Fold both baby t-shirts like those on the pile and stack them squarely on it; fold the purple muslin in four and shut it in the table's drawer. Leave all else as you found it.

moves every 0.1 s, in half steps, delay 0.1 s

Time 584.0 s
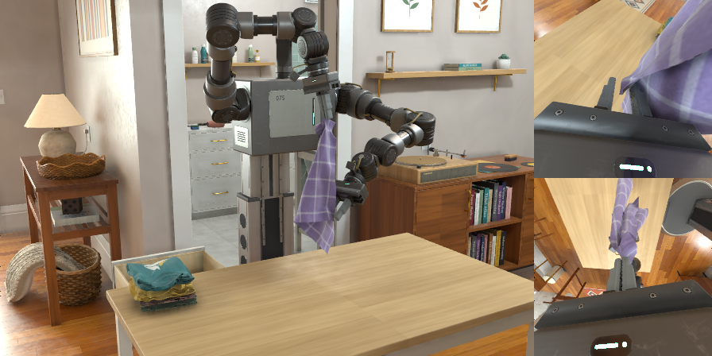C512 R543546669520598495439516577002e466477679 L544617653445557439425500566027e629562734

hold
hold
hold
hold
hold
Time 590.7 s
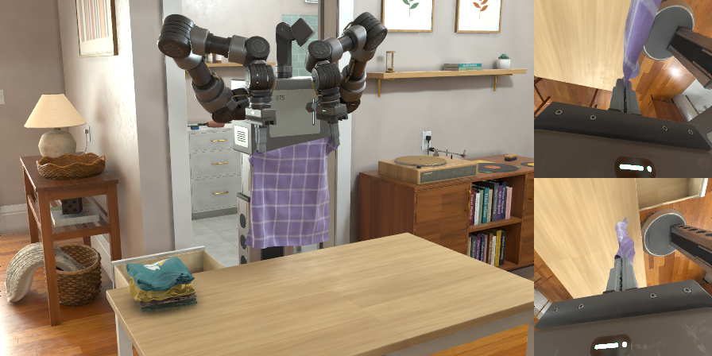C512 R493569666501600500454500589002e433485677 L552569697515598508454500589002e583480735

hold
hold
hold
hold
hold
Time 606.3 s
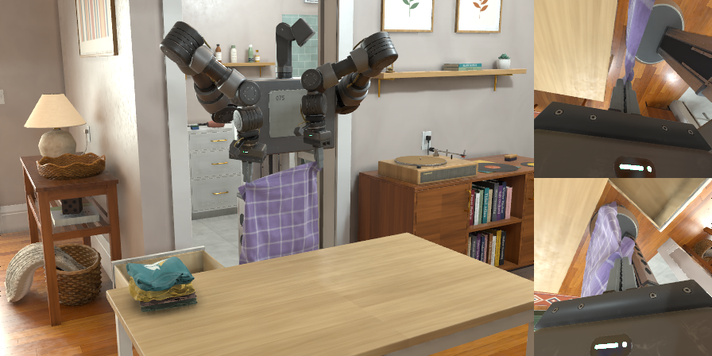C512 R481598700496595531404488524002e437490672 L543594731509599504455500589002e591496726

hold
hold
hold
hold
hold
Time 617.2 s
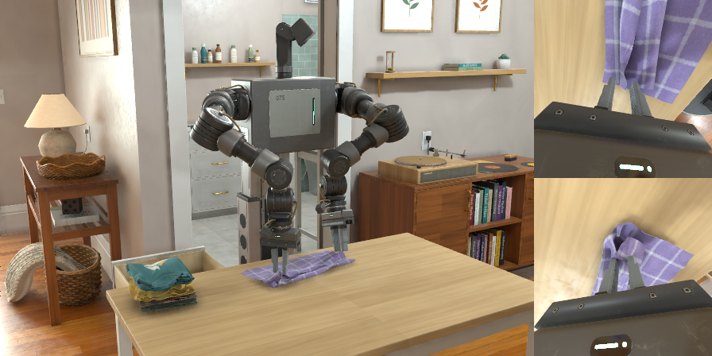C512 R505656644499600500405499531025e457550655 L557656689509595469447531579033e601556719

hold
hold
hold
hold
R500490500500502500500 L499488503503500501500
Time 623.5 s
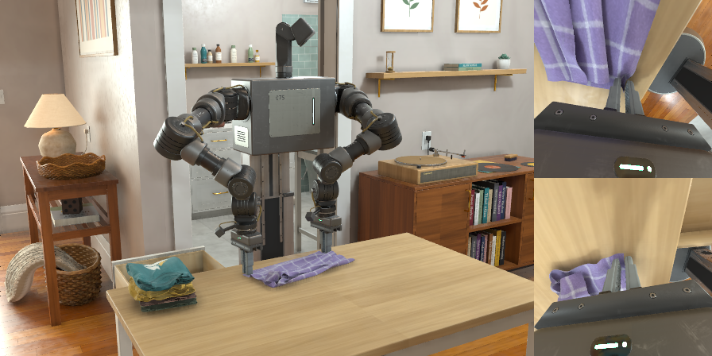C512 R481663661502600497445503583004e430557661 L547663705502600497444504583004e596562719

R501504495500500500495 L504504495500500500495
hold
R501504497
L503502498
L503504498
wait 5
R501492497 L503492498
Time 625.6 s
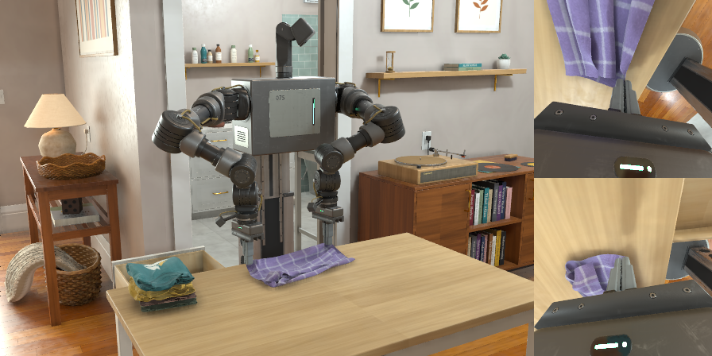C512 R481654659502600498444503583001e429552660 L548655703502600497444504583002e598556718

hold
L500500500
hold
R500500500
hold
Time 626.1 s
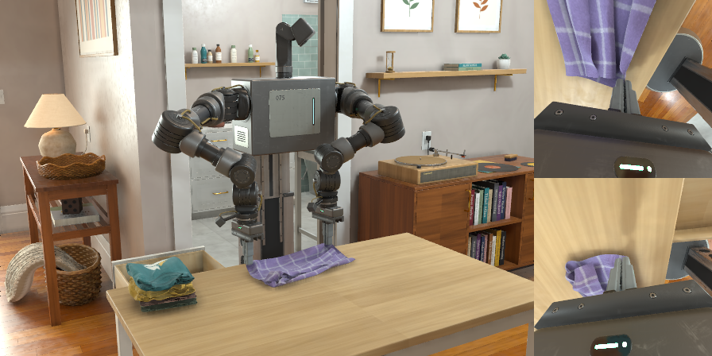C512 R481654659502600497445503583001e429552660 L548655703502600497444504583002e598556718

hold
hold
hold
hold
hold
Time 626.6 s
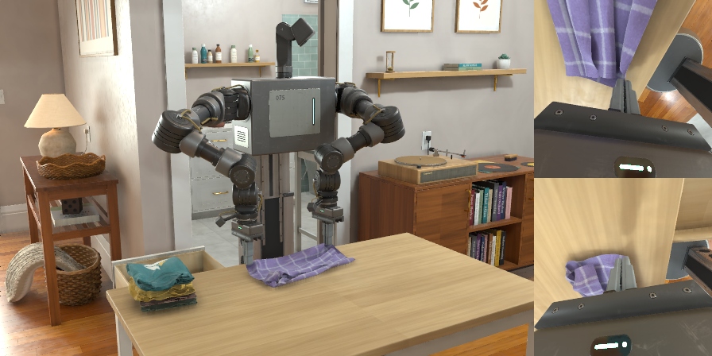C512 R481654659502600497445503583001e429552660 L548655703502600497444504583002e598556718

hold
hold
hold
hold
hold
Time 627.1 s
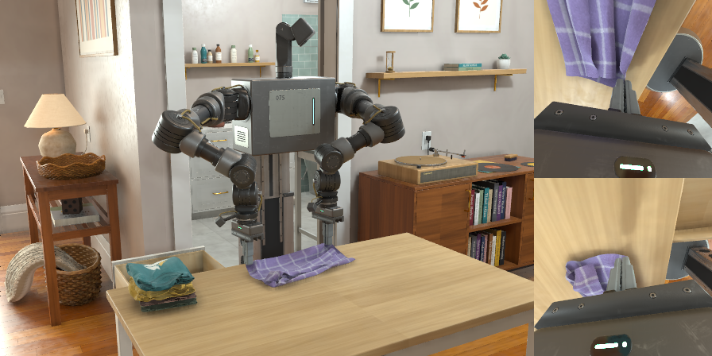C512 R481654659502600497445503583001e429552660 L548655703502600497444504583002e598556718

hold
hold
hold
hold
hold
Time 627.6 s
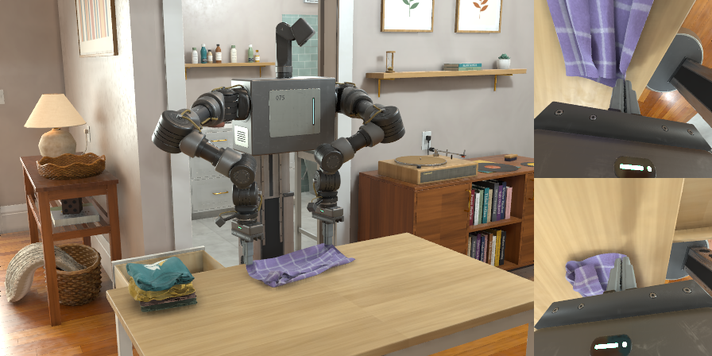C512 R481654659502600498445503583001e429552660 L548655703502600497444504583002e598556718

hold
hold
hold
hold
hold
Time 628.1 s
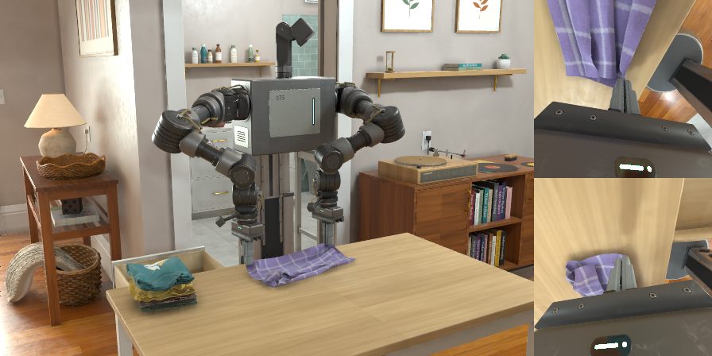C512 R481654659502600498444503583001e429552660 L548655703502600497444504583002e598556718

hold
hold
hold
hold
hold
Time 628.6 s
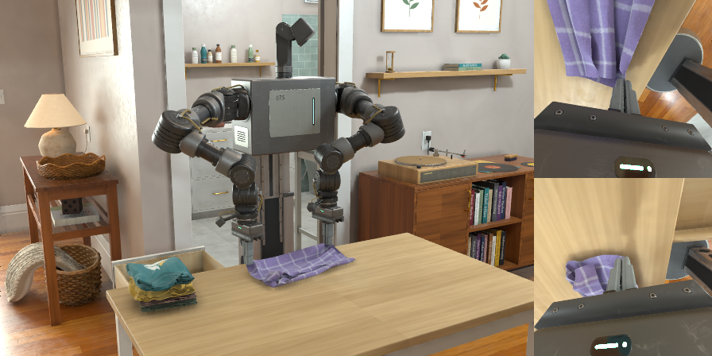C512 R481654659502600497445503583001e429552660 L548655703502600497444504583002e598556718

hold
hold
hold
hold
hold
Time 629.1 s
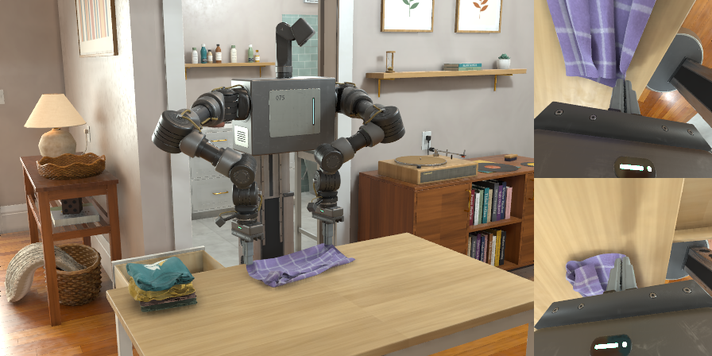C512 R481654659502600498445503583001e429552660 L548655703502600497444504583002e598556718

hold
hold
hold
hold
hold
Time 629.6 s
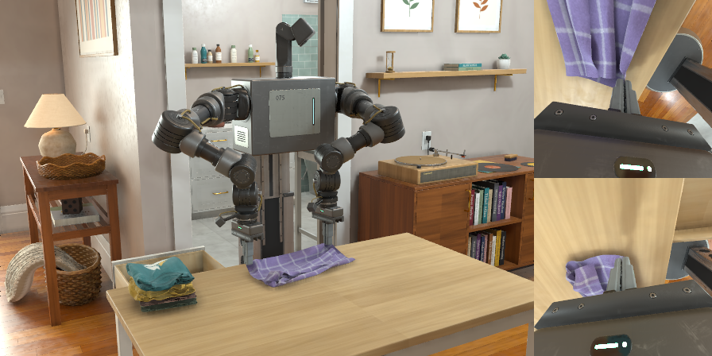C512 R481654659502600498445503583001e429552660 L548655703502600497444504583002e598556718

hold
hold
hold
hold
hold
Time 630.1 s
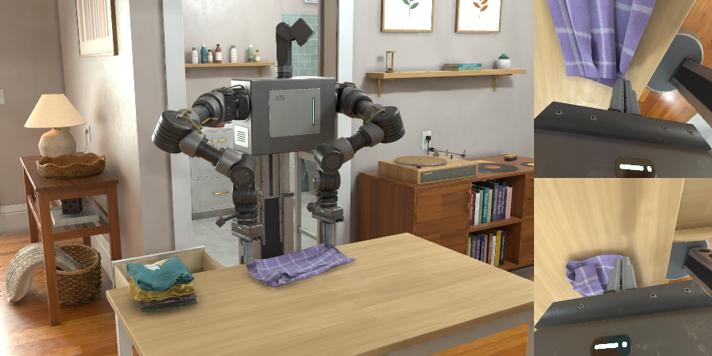C512 R481654659502600497444503583001e429552660 L548655703502600497444504583002e598556718

hold
hold
hold
hold
hold
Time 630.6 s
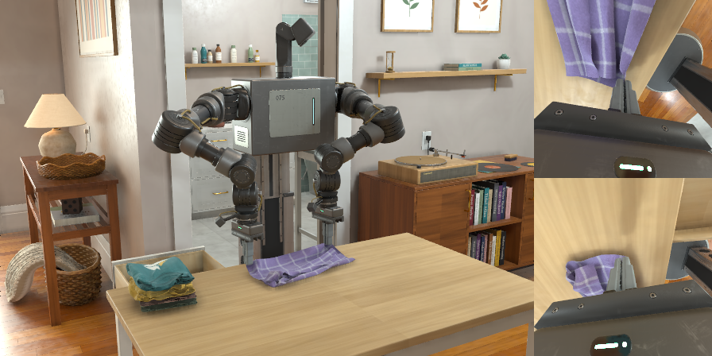C512 R481654659502600498445503583001e429552660 L548655703502600497444504583002e598556718

hold
hold
hold
hold
hold
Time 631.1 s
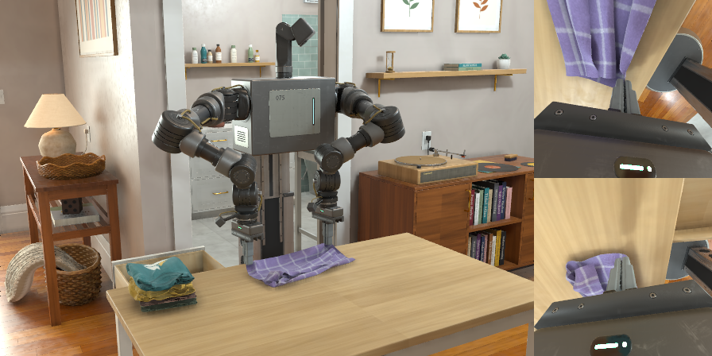C512 R481654659502600498445503583001e429552660 L548655703502600497444504583002e598556718

hold
hold
hold
hold
hold
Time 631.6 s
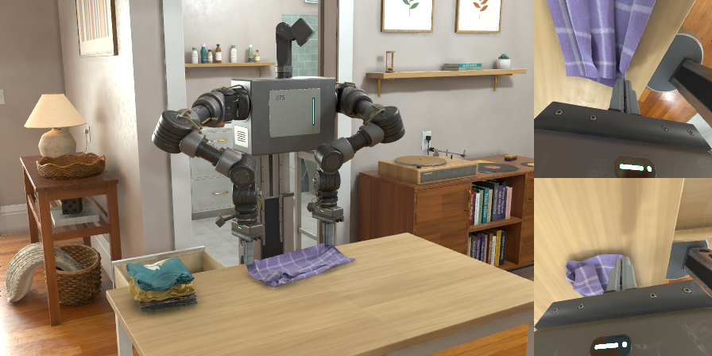C512 R481654659502600498445503583001e429552660 L548655703502600497444504583002e598556718

hold
hold
hold
hold
hold
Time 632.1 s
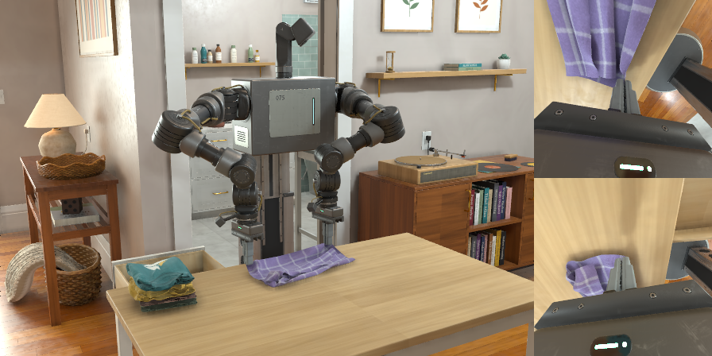C512 R481654659502600497445503583001e429552660 L548655703502600497444504583002e598556718

hold
hold
hold
hold
hold
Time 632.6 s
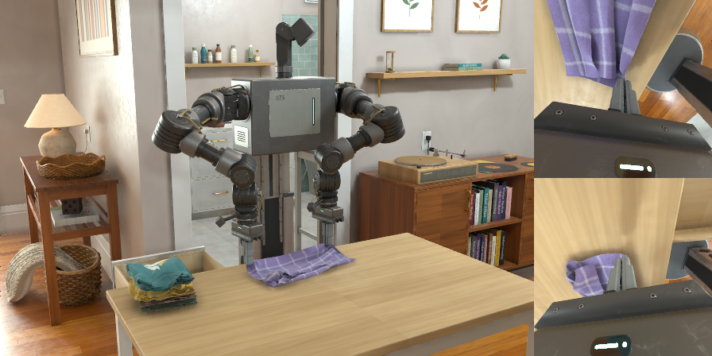C512 R481654659502600498445503583001e429552660 L548655703502600497444504583002e598556718

hold
hold
hold
hold
hold
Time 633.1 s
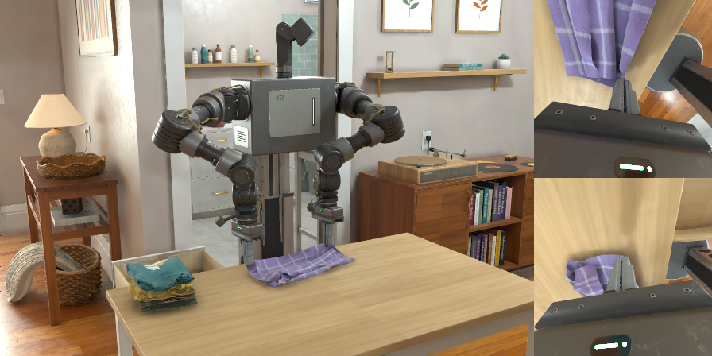C512 R481654659502600497445503583001e429552660 L548655703502600497444504583002e598556718

hold
hold
hold
hold
hold
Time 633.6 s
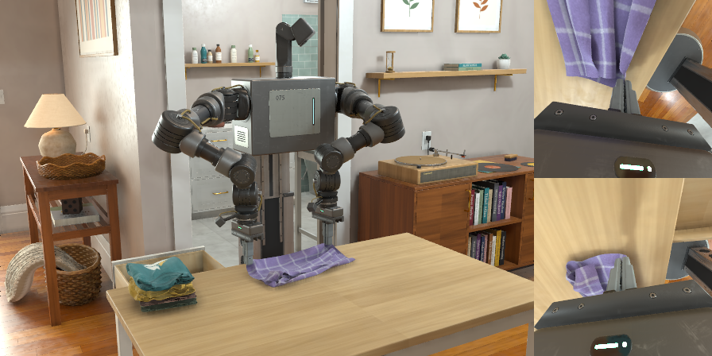C512 R481654659502600497444503583001e429552660 L548655703502600497444504583002e598556718

hold
R502494499 L502494499
R501486497 L503486498
R501474495 L504474495
R503464493 L504464495
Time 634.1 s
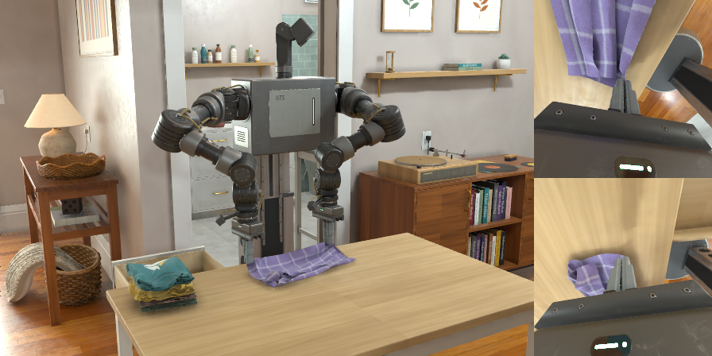C512 R481653659502600498445503583001e428552660 L548653703502600497444504583002e598555718

R504460491 L506460494
R504460491 L506460494
R501468495 L506468494
R502478496 L502478496
R499490498
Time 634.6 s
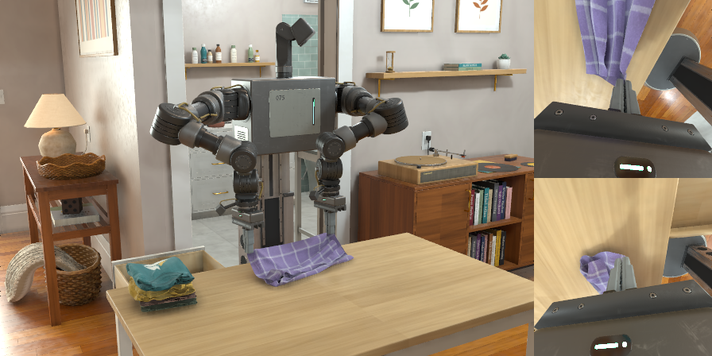C512 R482644657502600497445503583001e427547660 L549644702502600497444504583002e600549718

L500496500
R500498500
hold
hold
hold
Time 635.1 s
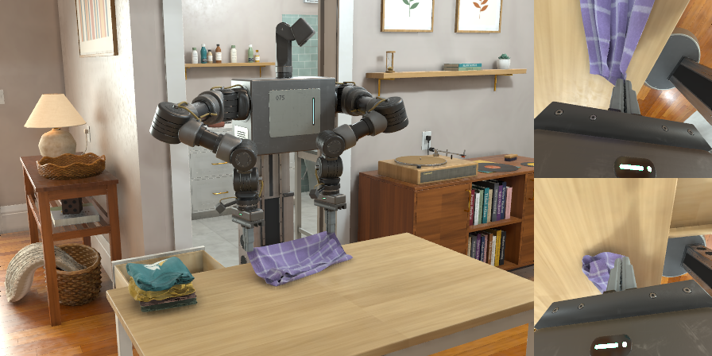C512 R482643657502600497445503583001e427546660 L549643701502600497444504583002e600548718

hold
hold
hold
hold
hold
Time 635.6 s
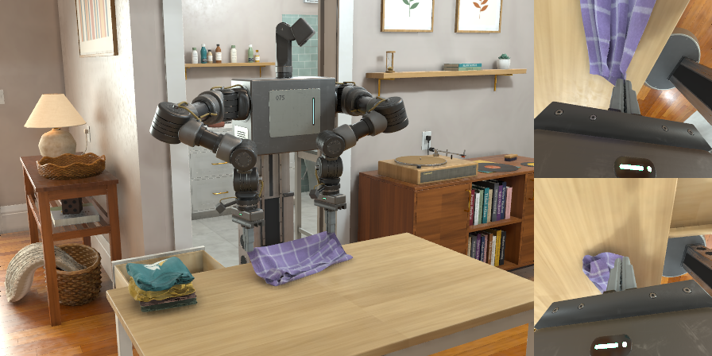C512 R482643657502600497444503583001e427546660 L549643701502600497444504583002e600548718

hold
hold
hold
hold
hold
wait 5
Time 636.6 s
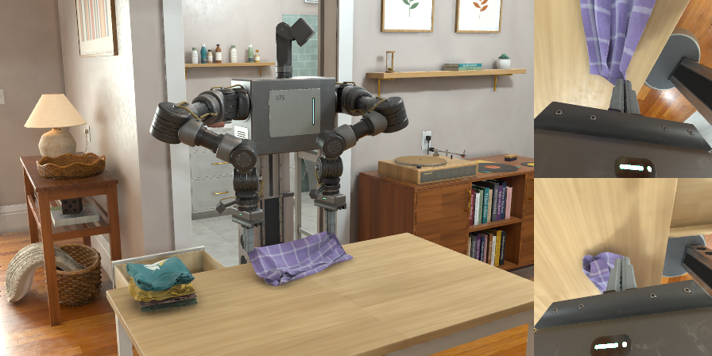C512 R482643657502600497444503583001e427546660 L549643701502600497444504583002e600548718

hold
hold
hold
hold
hold
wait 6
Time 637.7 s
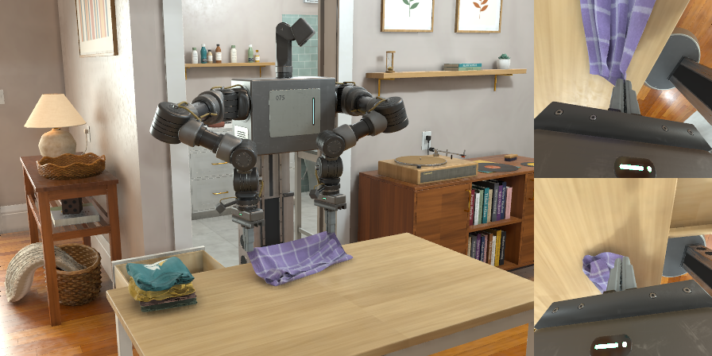C512 R482643657502600498445503583001e427546660 L549643701502600497444504583002e600548718

hold
hold
hold
hold
hold
